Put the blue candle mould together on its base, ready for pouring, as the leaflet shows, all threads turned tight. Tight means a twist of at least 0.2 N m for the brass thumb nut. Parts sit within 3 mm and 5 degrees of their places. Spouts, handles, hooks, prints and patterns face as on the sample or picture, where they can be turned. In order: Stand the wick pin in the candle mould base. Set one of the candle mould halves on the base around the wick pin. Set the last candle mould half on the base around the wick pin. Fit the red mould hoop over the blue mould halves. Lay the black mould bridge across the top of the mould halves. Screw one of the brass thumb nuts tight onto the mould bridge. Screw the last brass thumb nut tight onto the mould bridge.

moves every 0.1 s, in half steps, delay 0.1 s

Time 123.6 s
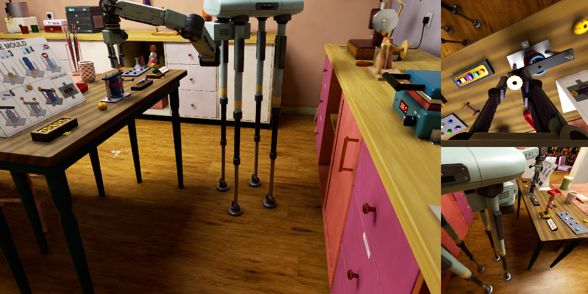C526 R377572614500600500442500419026e464533618

R500512500
R500512500
R500512500
R500512500
R500510500
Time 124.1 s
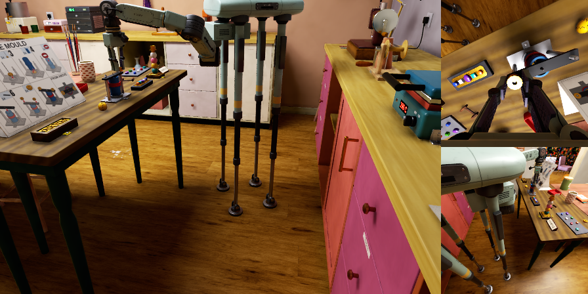C526 R377575615500600500442500419026e465535617

R500508500
R500500500
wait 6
R499502498500504500500
R499502498500524500500
R499502498500550500500
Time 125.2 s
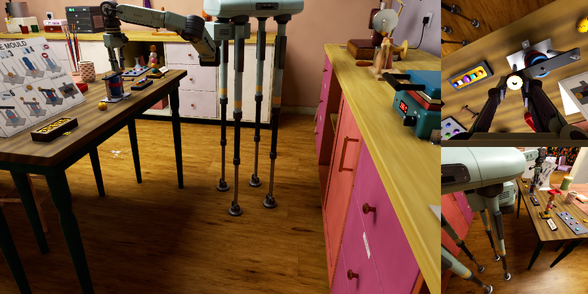C526 R377575615500600500440500420026e465535617

R499502498500580500500
R499502498500602500500
R499502498501616502500
R499502498501616502500
R499502498501616502500
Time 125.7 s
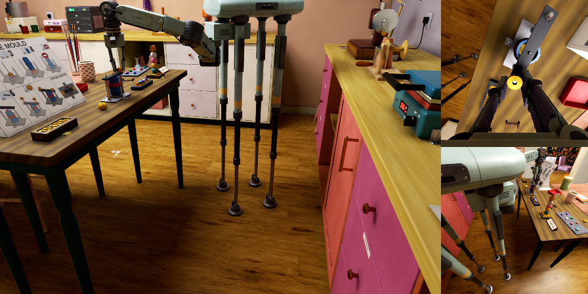C526 R377575615500600501401500489026e464540614

R499502498501614502500
R499502498499614502500
R498502501499614502500e497508497
R498502501500616500500
R498502501500614500500e498504499
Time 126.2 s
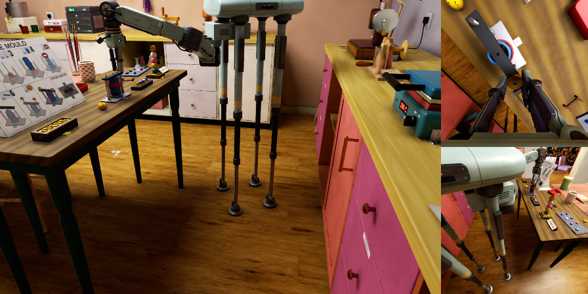C526 R377575614500600500438500578026e462545612

R498502501501616502500e504494501
R498502501501618502500
R498502501501616502500e499506498
R498502501500616500500e502498501
R500502500500616500500
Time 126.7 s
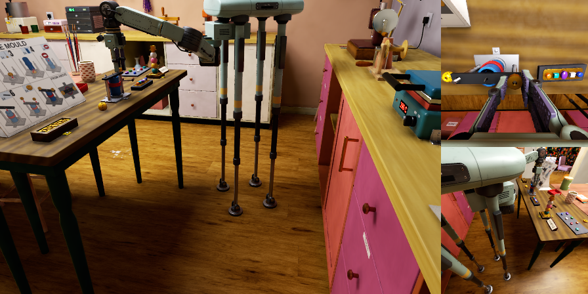C526 R377575614500600500534500594026e461546612

R501502502501614502500e500498500
R501502502501614502500e504496501
R501502502500616500500
R501502502500616500500e498504499
R501502502500616500500e502500499
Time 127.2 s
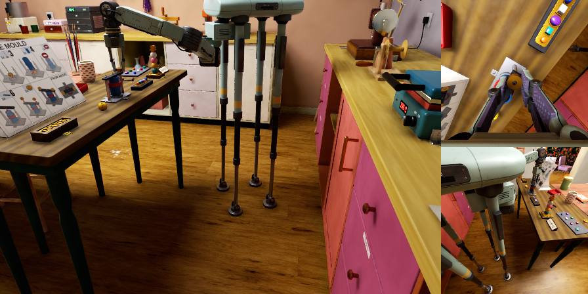C526 R377575614500600500598500520026e462546612

R501502502500616500500
R501502502500614500500e502502499
R502502499500614500500e504496501
R502502499500618500500
R502502499500616500500
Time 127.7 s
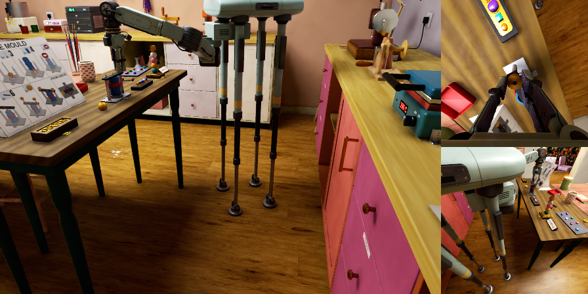C526 R376576614500600500569500427026e462546612

R502502499500608500500
R502502499500570500500
R502502499500528500500
hold
hold
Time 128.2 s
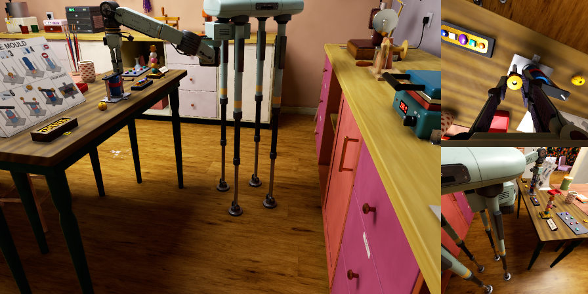C526 R377576615500600500513500401026e460549611

R502502499500496500512
R502502499500490500500
R502502499500470500500
R500500500500444500500
R500498500500414500500
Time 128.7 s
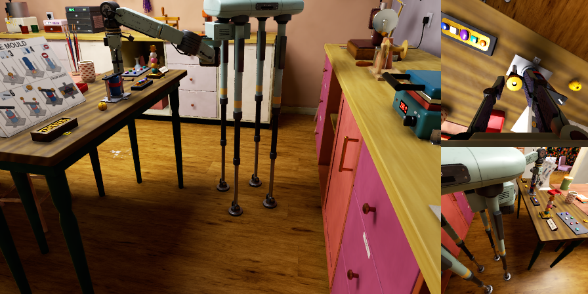C526 R377576614500600500527500404038e461549611

R498498499500392500500e508474508
R500500500500382500500
R500500500500380500500
R500500500502380499500
R499498498500378500500
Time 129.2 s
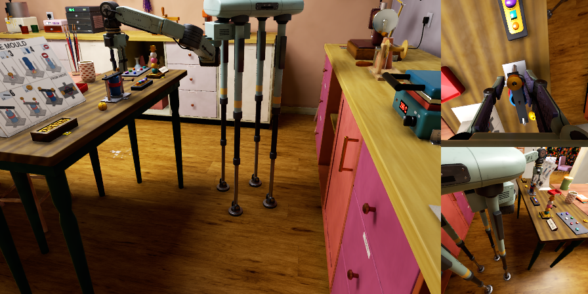C526 R377576614500600500594500467038e463543613

R500500500500380500500e512464515
R500500500500378500500
R502500499500378500500e505488505
R500498500500378500500
R500500500500378500500e501504498
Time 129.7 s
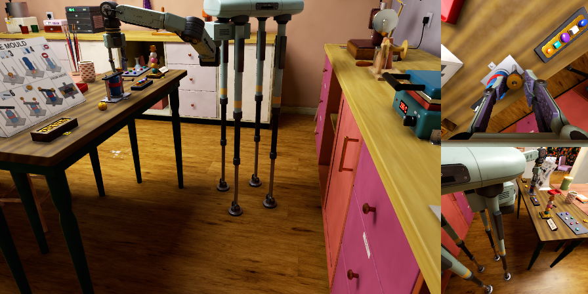C526 R377576614500600500574500568038e464536616

R500498500500380500500e500500500
R500500500500380500500e499508496
R500500500500380500500e500500500
R500500500500380500500e504498501
R500500500500378500500e502498501
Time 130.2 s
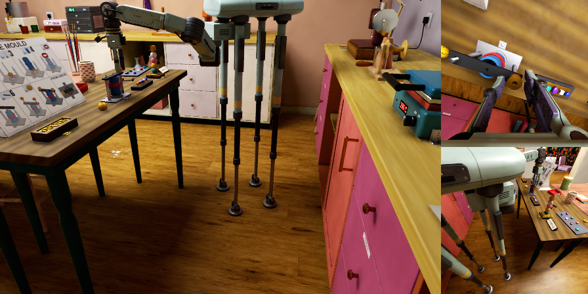C526 R377576614500600500476500597038e465537616

R500500500502380499500e500500500
R500500500502382499500e499502498
R500500500499380498500e499502498
R501500502499380498500e499504498
R501500502500378500500
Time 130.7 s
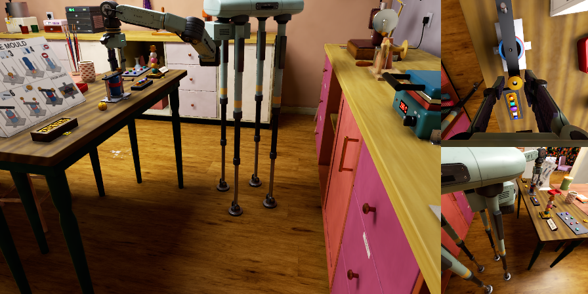C526 R377576614500600500404500527038e465537616

R500500500500378500500e502500501
R500498500500378500500e500500500
R500500500502378499500e496510495
R500500500500380500500
R500502500500386500462
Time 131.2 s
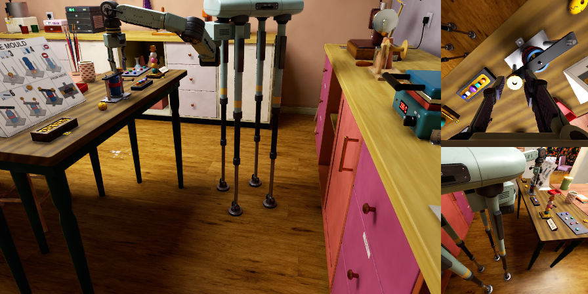C526 R377575615499600500431500428038e465536616

R500500500500428500500
R500498500502478499500
R500500500500524500500
R500500500500556500500e493522489
R500500500500586500500
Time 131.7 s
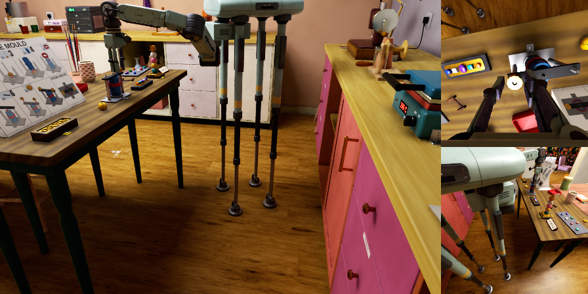C526 R377575615499600500456500410038e466534617

R500500500500608500500
R500502500500618500500
R500500500498622501500
R500500500500622500500
R500500500500624500500
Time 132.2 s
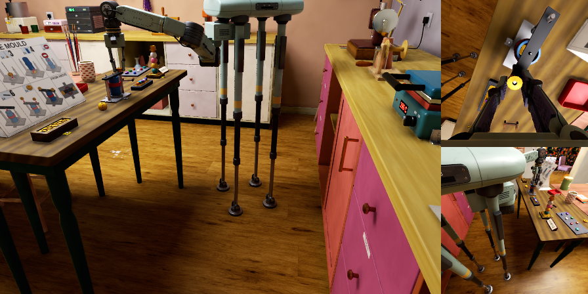C526 R377575614500600500401500487026e463541614

R500500500501622502500
R500500500501626502500e499508496
R500500500500622500500
R500500500500622500500e499506498
R500500500501622502500e502500499
